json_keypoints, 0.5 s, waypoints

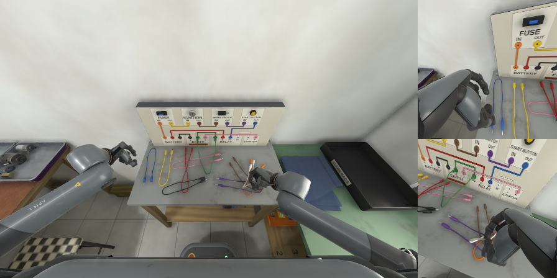R 397 -198 78, -10 35 -93, 99 -5 -13, 0, tips 18 38 108, 24 52 109, 6 44 67, -13 42 60. L 471 331 169, 12 -36 -92, -82 -56 11, 11, tips 17 -27 107, 26 -65 109, 6 -44 75, -13 -40 67. Base. Head 0 49. Camera 128 0 699, 66 0 -75, 0 -100 0
{"right": {"points": [409.4, -239.1, 189.7, 387.3, -197.1, 79.0, 407.1, -198.1, 76.5], "thumb": [17.6, 38.3, 108.2], "index": [24.3, 51.6, 109.4], "middle": [5.6, 44.4, 67.3], "ring": [-13.4, 42.1, 59.6]}, "left": {"points": [456.7, 375.2, 279.9, 458.6, 322.8, 170.9, 484.0, 340.1, 167.4], "thumb": [17.4, -27.0, 107.3], "index": [25.6, -65.0, 108.7], "middle": [5.6, -43.8, 75.1], "ring": [-13.1, -40.1, 67.0]}, "base": [0.0, 0.0, 0.000], "head": [0.002, 0.850]}

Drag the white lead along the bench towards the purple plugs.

{"right": {"points": [383.4, -231.4, 118.4, 361.6, -189.2, 7.7, 381.5, -190.4, 5.2], "thumb": [17.7, 42.2, 106.2], "index": [24.3, 48.4, 107.4], "middle": [5.6, 44.3, 66.8], "ring": [-13.4, 42.1, 59.7]}, "left": {"points": [457.1, 375.1, 279.6, 458.9, 322.7, 170.6, 484.4, 340.0, 167.1], "thumb": [17.5, -26.8, 107.5], "index": [25.7, -65.8, 109.1], "middle": [5.6, -43.6, 74.4], "ring": [-13.3, -40.7, 66.8]}, "base": [-0.1, 0.0, 0.000], "head": [0.004, 0.851]}
